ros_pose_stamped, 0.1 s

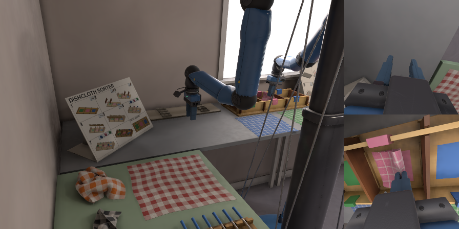R 614 -352 80, 5 14 -99, -1 -99 -14, 3. L 392 312 102, 0 0 -100, -100 0 0, 40. Base. Camera -774 823 629, 87 -31 -38, -33 -94 0
right_pose: {position: {x: 0.6140, y: -0.3518, z: 0.0796}, orientation: {x: -0.997, y: 0.005, z: -0.023, w: 0.069}}
right_gripper: {position: 0.0034}
left_pose: {position: {x: 0.3918, y: 0.3122, z: 0.1018}, orientation: {x: -0.709, y: 0.706, z: -0.002, w: 0.001}}
left_gripper: {position: 0.0402}
base: {forward: 0.0000, left: 0.0000, turn_left: 0.000}

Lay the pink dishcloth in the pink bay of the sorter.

right_pose: {position: {x: 0.6139, y: -0.3616, z: 0.0652}, orientation: {x: -0.996, y: 0.004, z: -0.031, w: 0.080}}
right_gripper: {position: 0.0000}
left_pose: {position: {x: 0.3917, y: 0.3124, z: 0.1018}, orientation: {x: -0.709, y: 0.706, z: -0.002, w: 0.001}}
base: {forward: -0.0001, left: 0.0002, turn_left: 0.000}
